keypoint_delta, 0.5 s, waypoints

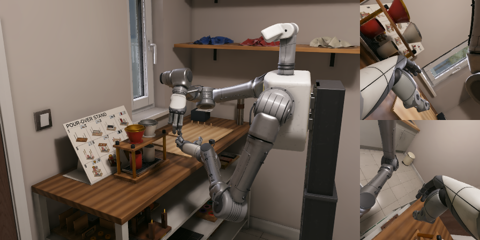R -13 440 1404, -12 99 4, -12 3 -99, 34, tips 14 25 134, 26 76 136, 7 76 135, -11 43 71. L 49 565 1673, 8 -15 98, 100 7 -7, 83, tips 11 -1 133, 25 -101 136, 6 -100 135, -11 -101 131. Base. Camera 1564, 0 27 96, 100 1 0

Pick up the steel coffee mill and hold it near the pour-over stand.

R499500498500500501500500501t500499500i500500500m500500500r500500500 L499500498496500501505500500t500500500m500500500r500500500 B500479488
